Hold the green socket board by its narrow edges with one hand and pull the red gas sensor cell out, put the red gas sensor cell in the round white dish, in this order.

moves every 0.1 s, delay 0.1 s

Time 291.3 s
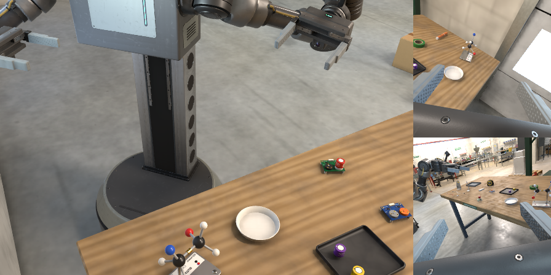C537 R408595455597507478478500402110e319630513 L548592450440529425420488559110e589617546

hold
Re494495503
Re486487506
Re480481509
Re479478510
Re481477509
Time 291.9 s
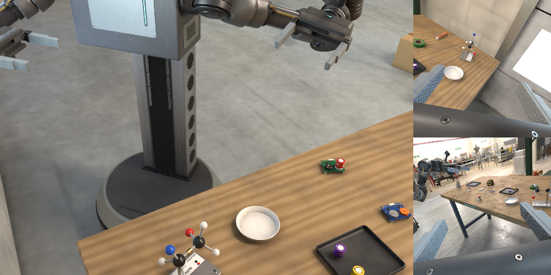C537 R409595455597507478478500402110e314626515 L548592450440529425420488559110e589617546

R500500500500500500466e483478508 L500500500500500500460
R499499499 L499500500500500500460
L498499499500500500468
R501501500 L500500500
L500500500
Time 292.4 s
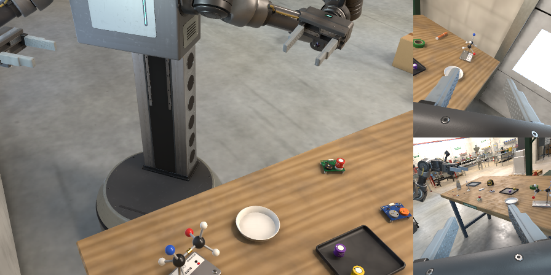C537 R409595455597507478478500402076e311622516 L548592450440529425420488559064e589617546

hold
hold
R501500499501500499500
R509501492501501498500e505500494
R522503482502502497500e511499485
R536507471503503496500e521499474
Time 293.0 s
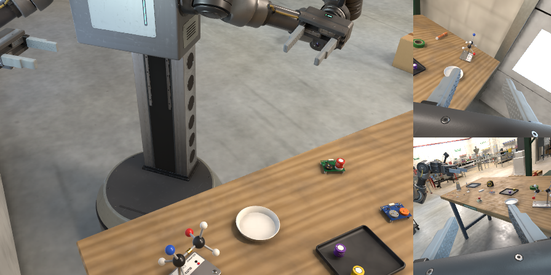C537 R411596453597506478478501403076e312622515 L548592450440529425420488559064e589617546

R550512463505505496500e530500466
R562518458506507497500e538498461
R571525457507508499500e544495459
R574532460507509501500e548492460
R573536465506511503500e549491464
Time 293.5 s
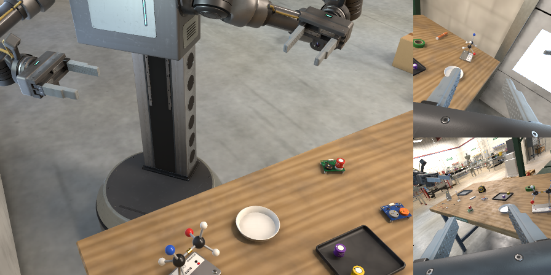C537 R440604434595504470469512406076e327621499 L548592450440529425420488559064e589617546

R567538472504511505500e548490468
R557536478502510506500e544490474
R544531484500509506500e537489480
R531523489500507505500e528492487
R518514494500505503500e518495492
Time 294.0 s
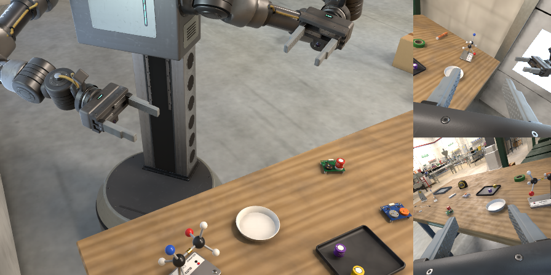C537 R469621423588513455454512412076e350616484 L548592450440529425420488559064e589617546

hold
hold
hold
R500500500
hold
R503502500499500501500 L501502500500501499500
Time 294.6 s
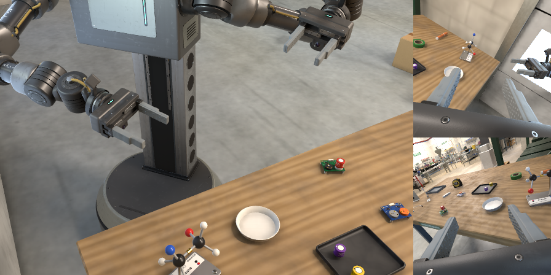C537 R472624422587515453451512414076e355615482 L548592450440529425420488559064e589617546

R509505500499501502500 L502506499501503497500
R519510499499503503500 L504512497502505494500
R531518499499505506500 L508519495504509491500
R540523498499507508500 L511526494505512488500
R544525498498507508500 L512529493505513486500e511466492
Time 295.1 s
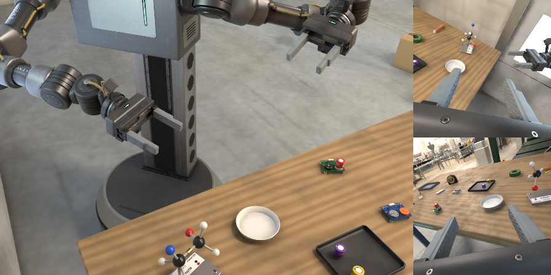C537 R481629421583519448446507416076e362616481 L551598448437538432425493566064e591613545

R539523498498507507500 L512529493505513486500e511459493
R528517499499505505500 L512529493505513486500e510456491
R516509500499503504500 L512529493505513486500e509457485
R506504500 L512529493505513486500e508461479
R501501500500501501500 L513529493505512485500e506463477
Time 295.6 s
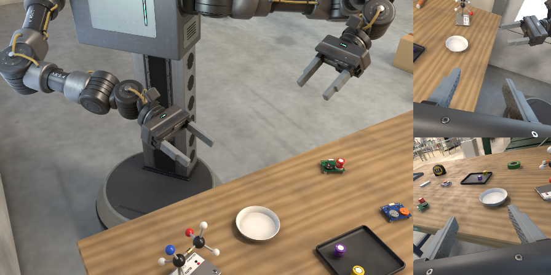C537 R496637421577526441439499421076e380618480 L557613445435558452442502581064e596594540

L514528493505512485500e503464474
L514528493506512485500e502466470
L514528493506513485500e500468467
L514529493505513486500e497472466
L515529493505513486500e496477465
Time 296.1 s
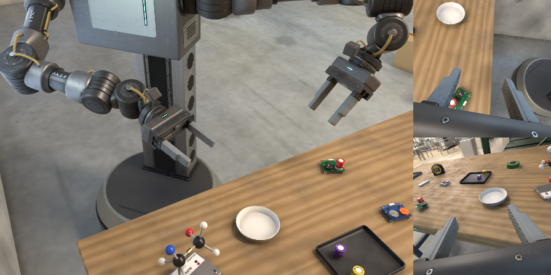C537 R496638421576526441439499421076e381618480 L564627441443577472462506592064e597577526

L515528493505513485500e494482462
L515527493505513485500e493487462
L515528493505513486500e493493464
L515527493505512486500e492498464
L513523494505511487500e493502469
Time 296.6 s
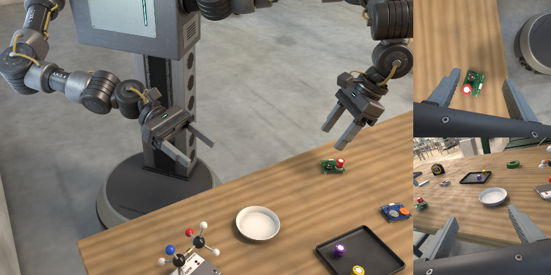C537 R496638421576526441439499421076e381618480 L572642438458591491486503599064e595569508

R500500500 L510517496504508490500e494503476
L506510498502505494500
hold
hold
hold
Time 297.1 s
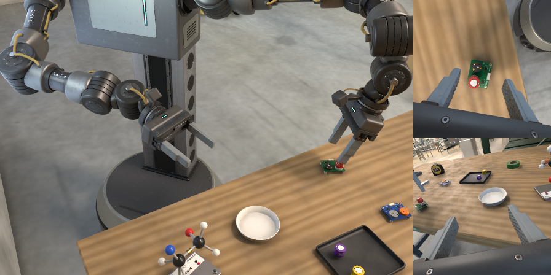C537 R496638421576526441439499421076e381618480 L576648437469595499496500600064e593570497

hold
L499506499
L499512499
L499520499e499500497
L500523499
L499522499
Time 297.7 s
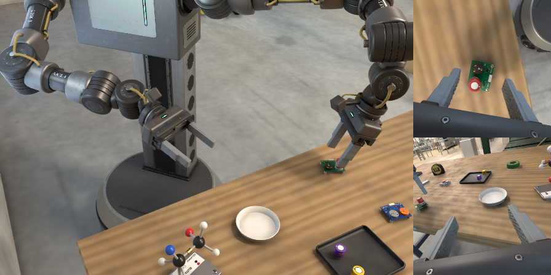C537 R496638421576526441439499421076e381618480 L575652436469595499496500600064e592570497

L499516499
L500509500
hold
hold
L499499500500499500460
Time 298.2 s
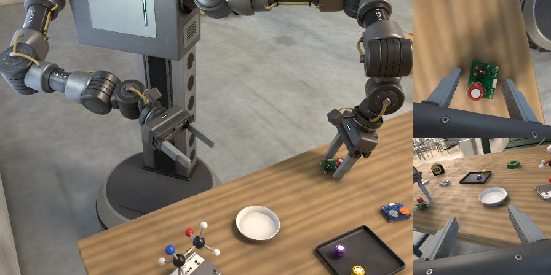C537 R496638421576526441439499421076e381618480 L575659436469595499496500600064e592572495

L499499500500499500460
L500500500500500500460
L500500501500500500460
L500500501500500500490
L500500500500500500490
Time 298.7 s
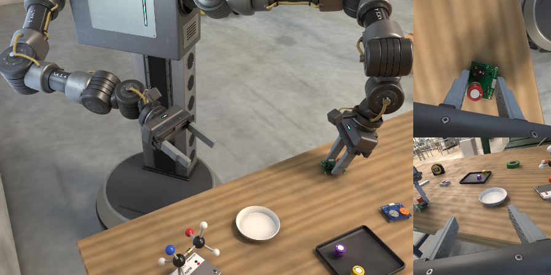C537 R496638421576526441439499421076e381618480 L575659436469595499495500600039e592572495

L500500500500500500490
hold
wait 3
L499491500
L498481500e499489502
L490468497500497500500e498477505
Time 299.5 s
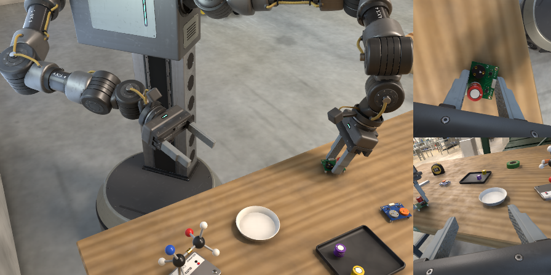C537 R496638421576526441439499421076e381618480 L575657436469595499495500600039e592571496

L478462494500493501500e497477504
L462468489500487501500
L450481486500483501500
L444490484500481500500
L446493485500482500500e498516485
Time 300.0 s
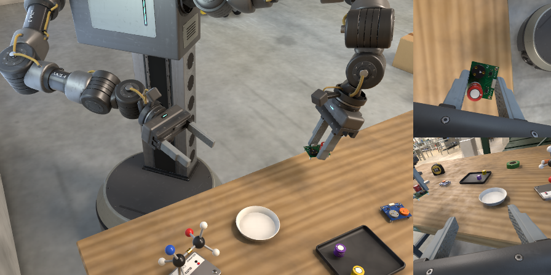C537 R496638421576526441439499421076e381618480 L559644431470595493476500597039e592566496

L459495489500487501500e497512486
L474497494500492501500e497509489
L484498495500494501500e498508492
L487499496500495500500e498508492
L486499496500495500500e498515491
